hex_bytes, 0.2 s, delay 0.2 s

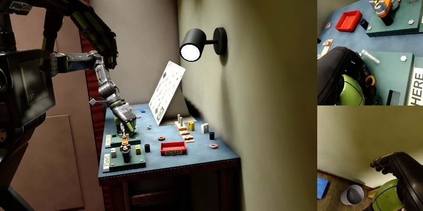R -141 43 482, -1 100 0, 100 1 -6, 96, tips 15 -12 123, 21 106 124, 4 106 125, -13 107 122, -28 104 102. L -179 443 1158, -1 100 0, -77 -1 64, 8, tips 17 -30 107, 18 -62 108, 6 -44 69, -10 -41 62, -21 -40 56. Base. Camera 459, -2 26 97, 100 8 0

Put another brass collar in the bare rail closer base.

8008008008008008000008008008008008008008008008008008008008008008007FF7FD805800800800D5C7F382A7FA7F37D7800800800800800800800800800800800800800
